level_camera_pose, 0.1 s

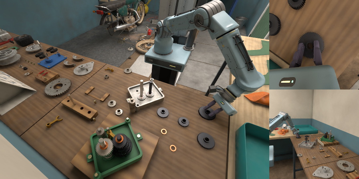R 339 514 352, -62 77 -15, -22 1 98, 28. Base. Camera 538, -2 72 69, 100 3 0
R585628338438577485478501598028 B500500500

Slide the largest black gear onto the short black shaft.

R585628338438577486478501598000
